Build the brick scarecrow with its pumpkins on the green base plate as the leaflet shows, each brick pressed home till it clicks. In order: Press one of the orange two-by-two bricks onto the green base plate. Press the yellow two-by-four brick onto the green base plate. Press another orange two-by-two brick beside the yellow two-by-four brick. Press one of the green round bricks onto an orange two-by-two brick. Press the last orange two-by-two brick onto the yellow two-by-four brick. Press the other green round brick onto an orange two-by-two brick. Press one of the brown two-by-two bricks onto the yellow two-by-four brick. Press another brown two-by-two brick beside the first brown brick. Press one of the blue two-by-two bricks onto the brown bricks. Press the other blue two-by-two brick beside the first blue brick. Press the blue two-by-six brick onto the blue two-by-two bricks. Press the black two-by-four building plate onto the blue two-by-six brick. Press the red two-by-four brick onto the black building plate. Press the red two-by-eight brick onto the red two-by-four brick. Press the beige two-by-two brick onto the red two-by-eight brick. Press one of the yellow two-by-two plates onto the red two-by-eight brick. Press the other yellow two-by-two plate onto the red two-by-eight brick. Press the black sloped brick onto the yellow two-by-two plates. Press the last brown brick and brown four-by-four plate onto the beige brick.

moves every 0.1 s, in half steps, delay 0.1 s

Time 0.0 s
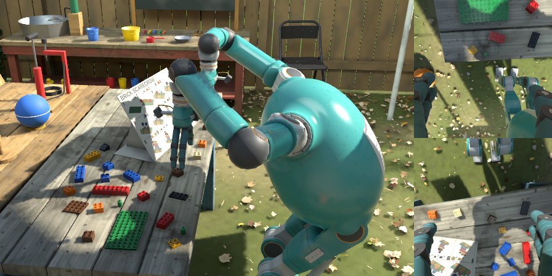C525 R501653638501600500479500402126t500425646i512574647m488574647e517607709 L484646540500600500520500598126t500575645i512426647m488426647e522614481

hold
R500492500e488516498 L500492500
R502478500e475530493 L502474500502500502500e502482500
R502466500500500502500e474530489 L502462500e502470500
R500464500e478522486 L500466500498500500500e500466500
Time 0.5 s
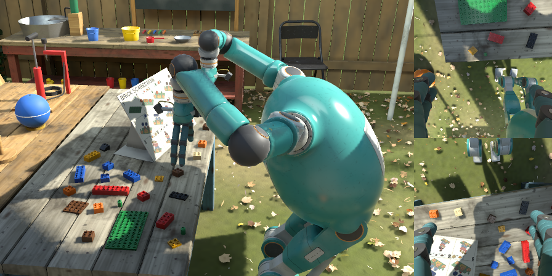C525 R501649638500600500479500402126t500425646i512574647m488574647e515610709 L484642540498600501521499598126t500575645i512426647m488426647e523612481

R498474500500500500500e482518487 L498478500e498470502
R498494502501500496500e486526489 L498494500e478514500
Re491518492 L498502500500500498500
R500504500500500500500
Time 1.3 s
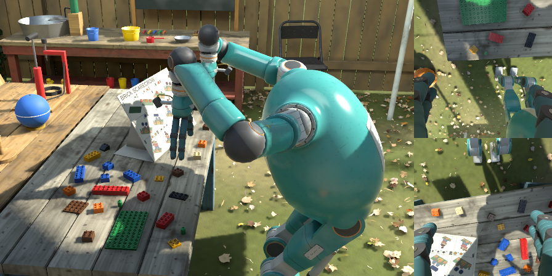C525 R501646638500600500479500402126t500425646i512573647m488573647e511616706 L484638540500600500521500598126t500575645i512426647m488426647e520610481

R495538538t500511500i500489500m500489500e536486547
R494550552t500510499i500490499m500490499e549488564
R494564566498502502500t500507499i500489499m500489499e556504569
R492570576t500506500i500489500m500489500
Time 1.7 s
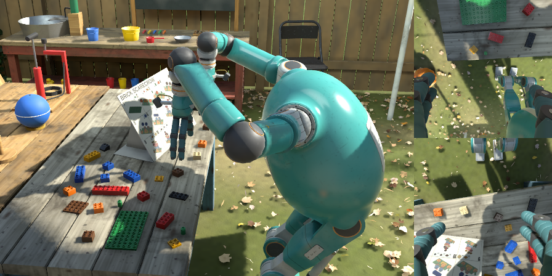C525 R500655647500600500479500402103t500439646i512559647m488559647e518613715 L484638540500600500521500598126t500575645i512426647m488426647e520611482

R489576579t500506500i500488500m500488500
R489576579t500506500i500494500m500494500 L500500500
R492576578498502500500t500507500i500495500m500495500
R492576578t500508500
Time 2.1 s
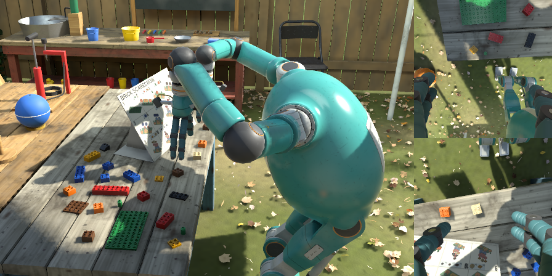C525 R498673667500600498478498403082t500448645i512547646m488547646e534623732 L484638540500600501521500598126t500575645i512426647m488426647e520611482

R491576580500500502500t500503501i500494500m500493500
R489576579500500502500t500499500i500499500m500499500
R490578577500502502500t500501500i500499500m500499500
R492576576t500511499i500493500m500494500
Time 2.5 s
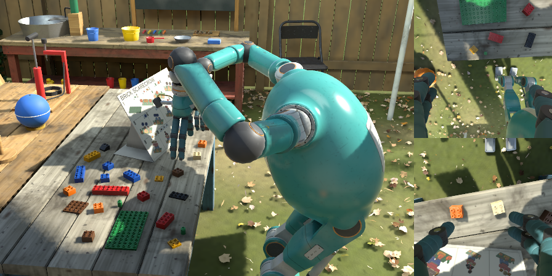C525 R496688682500600497477497403076t500450646i512544647m488543647e543627738 L484638540500600500521500598126t500575645i512426647m488426647e520611482

R494570566t500503500i500501500m500501500
R494562554
R496550534t500497500m500504500
R497534516
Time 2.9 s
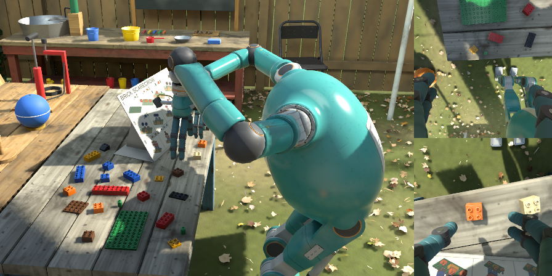C525 R495704695500600497477497403073t500454646i512544647m488544647e552632742 L484638540500600500521500598126t500575645i512426647m488426647e520611482

R497516506
hold
R500500500
R500500500498500500500
hold
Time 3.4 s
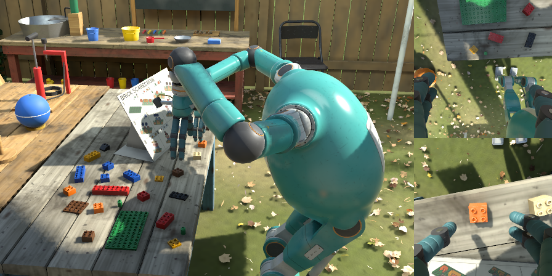C525 R495706696499600497477497403074t500454646i512545647m488545647e552633743 L484638540500600500521500598126t500575645i512426647m488426647e520611482

hold
R504510503t500504500i500496500m500496500
R507524505t500512500i500488500m500488500
R509534506500502500500t500512500i500488500m500488500
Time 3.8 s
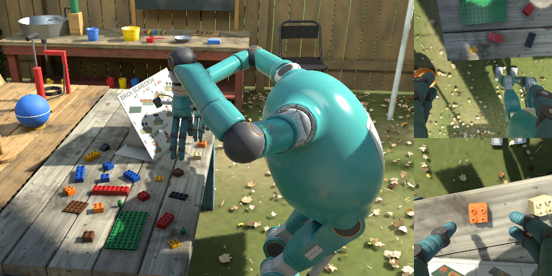C525 R495707696500600497477497403072t500455646i512544647m488544647e553633743 L484638540500600500521500598126t500575645i512426647m488426647e520611482

R507536505t500512500i500488500m500488500
R504526503t500512500i500488500m500488500
R502516502t500512500i500488500m500488500
R500506500i500492500m500492500
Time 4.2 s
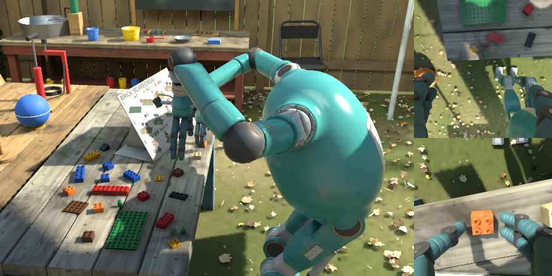C525 R496714697500600497476497403043t500470646i512529647m488529647e554636743 L484638540500600500521500598126t500575645i512426647m488426647e520611482

Rt500508498i500494499m500494499
Rt500516494i500488496m500488496
Rt500525489i500480493m500480493
Rt500526488i500479492m500479492
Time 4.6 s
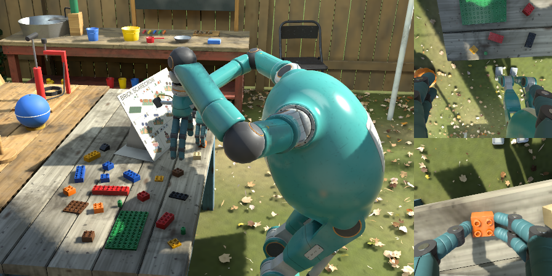C525 R496715697500600497476497403027t500478645i512522646m488522646e554636743 L484638540500600500521500598126t500575645i512426647m488426647e520611482

Rt500526488i500479492m500479492
Rm500479492
R498490498
R499478494
R496466477500506502500
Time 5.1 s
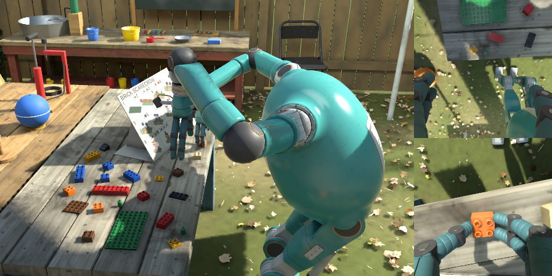C525 R496713697499600497476497403025t500479645i512521646m488522646e553636743 L484638540500600500521500598126t500575645i512426647m488426647e520611482

R492460458500512500500
R486460434500518500500
R482462421500524500500e442504475
R484468424498524500500
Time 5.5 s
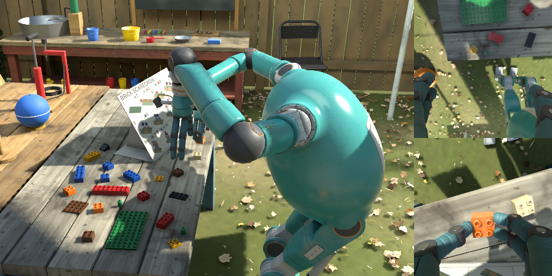C525 R494705686498600497466496406025t500479645i512521646m488522646e548635741 L484638540500600500521500598126t500575645i512426647m488426647e520611482

R487474437498522500500
R492484454500516500500
R493490470500510500500
R497496485
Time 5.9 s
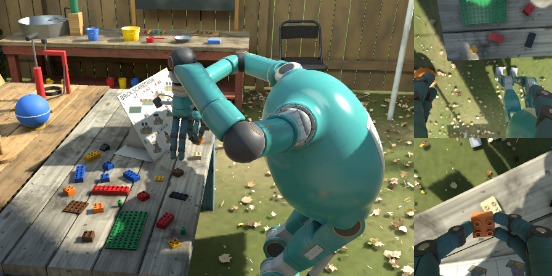C525 R491700673498600497452496412025t500479645i512521646m488522646e537637735 L484638540500600500521500598126t500575645i512426647m488426647e520611482

R499498496
hold
hold
B501500503
B504500510
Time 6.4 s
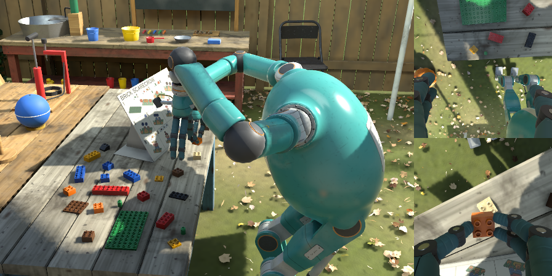C525 R491700673498600497452496412025t500479645i512521646m488522646e536637734 L484638540500600500521500598126t500575645i512426647m488426647e520611481

B509500521
B514500533
B519500543
B523500552
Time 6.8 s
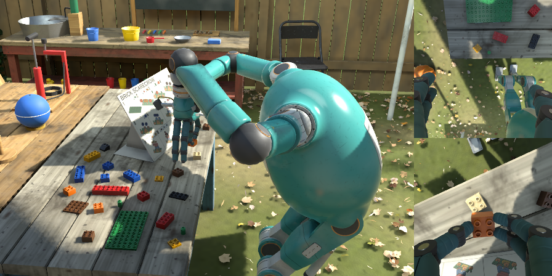C525 R484699668498600497457496410025t500479645i512521646m488522646e525637732 L484638534500600500515500599126t500575645i512426647m488426647e524611478

B526501560
B528501568
B530501573
B532501576
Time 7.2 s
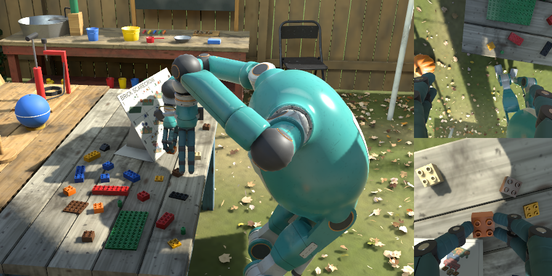C525 R463700650499600496474496404025t500479645i512521646m488522646e493637721 L487638519500600500497500600126t500575645i512426647m488426647e536610471

B533502578
B533502578
B533502577
B531501573
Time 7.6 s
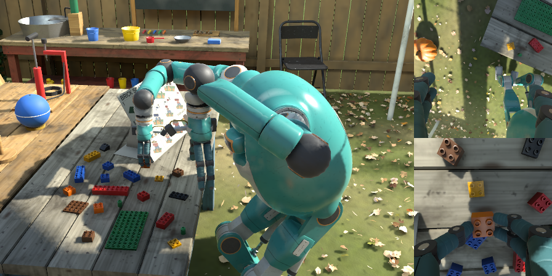C525 R442700621500600496497496400025t500479645i512521646m488522646e454637697 L496638499500600500474500597126t500575645i512426647m488426647e555610464

B529501569
B526501563
B523501555
B519500545
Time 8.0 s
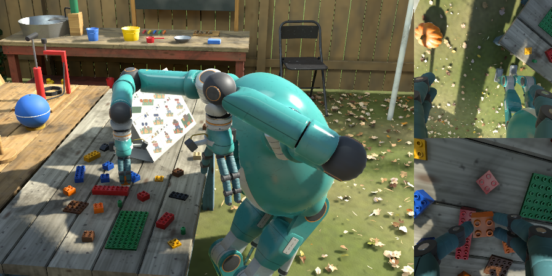C525 R429700592501600496518496402025t500479645i512521646m488522646e425637668 L507638484499600500454500589126t500575645i512426647m488426647e572610462

B515500535
B511500525
B506500514
Rt500525489i500479492m500478492
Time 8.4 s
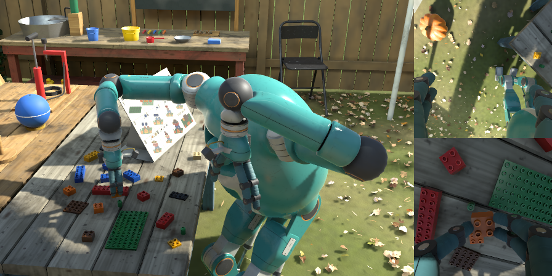C525 R424700575501600496529496404025t500479645i512521646m488522646e412637650 L514638477499600500444500583126t500575645i512426647m488426647e582610462

hold
hold
hold
hold
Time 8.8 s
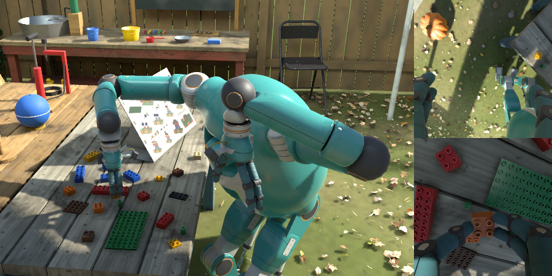C525 R424700574501600496530496405025t500479645i512521646m488521646e411637649 L515638476499600500444500583126t500575645i512426647m488426647e582611462

R509502498500504500500
R520504493500510500500
R535506488500516500500
R548508483498524500500
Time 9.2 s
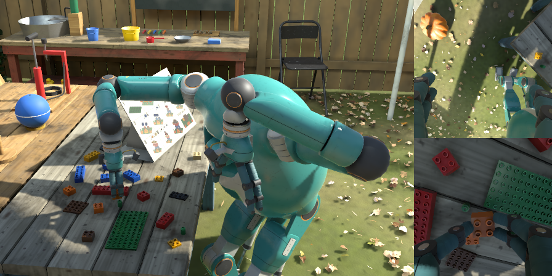C525 R426700574501600496527496404025t500479645i512521646m488521646e411637648 L515638476500600500444500583126t500575645i512426647m488426647e582611462

R563512477498530500500
R570516476500534500500
R563518477500532500500
R552520481498528498500
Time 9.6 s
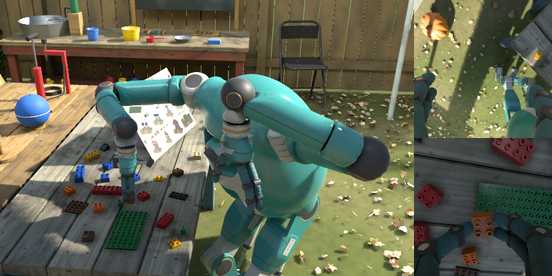C525 R439703569500600495506496400025t500479645i512521646m488521646e410642640 L515638476500600500444500583126t500575645i512426647m488426647e582611462

R535522488498518498500
R519520495
R509512498500502500500
hold
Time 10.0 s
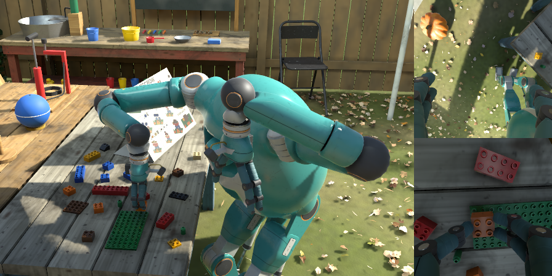C525 R447707566500600495492495400025t500479645i512521646m488521646e410647634 L515638476500600500444500583126t500575645i512426647m488426647e582611462

hold
hold
R499506506
R498514510
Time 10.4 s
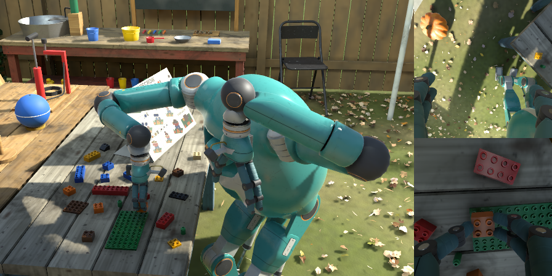C525 R447707566500600495492495400025t500479645i512521646m488521646e411647634 L515638476500600500444500583126t500575645i512426647m488426647e582611462

R499520508
R499522504
R502518502
R500512500500500502500
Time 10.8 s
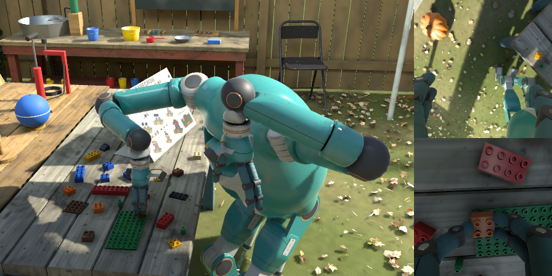C525 R447712568500600495492495400025t500479645i512521646m488521646e411649635 L515638476500600500444500583126t500575645i512426647m488426647e582611462

R500512500
R500514500
R500520500
R500524500
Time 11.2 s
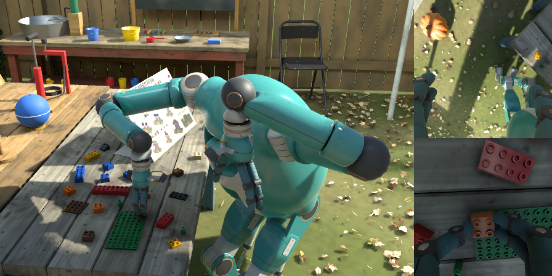C525 R447713568499600495492495400025t500479645i512521646m488521646e411651635 L515638476499600500444500583126t500575645i512426647m488426647e582610462

R500520500
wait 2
R500510500t500514495i500490497m500489497
R500500500t500501500i500500501m500500501
R500500500t500499500i500501500m500501500
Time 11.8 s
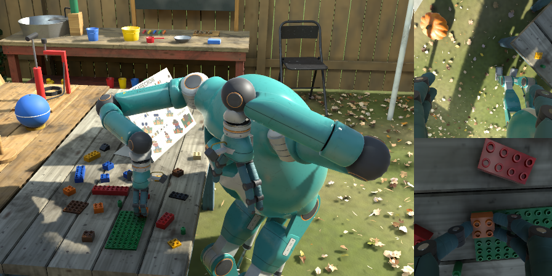C525 R447714568499600495492495400025t500479644i512521646m488521646e411651635 L515638476500600500444500583126t500575645i512426647m488426647e582611462

Rt500498500i500502500m500502500
Rt500497500i500503500m500503500
Rt500492500i500508500m500508500
Rt500488500i500511500m500511500
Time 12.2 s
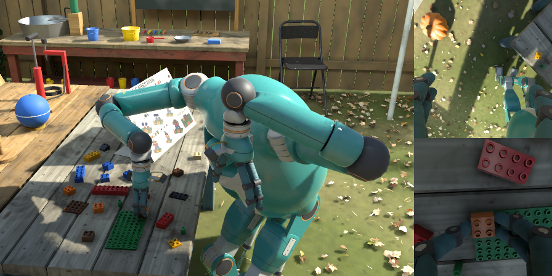C525 R447714568499600495492495400035t500473645i512526646m488526647e411651635 L515638476500600500444500583126t500575645i512426647m488426647e582611462

Rt500491500
hold
hold
R500484500t500492500i500508500m500508500
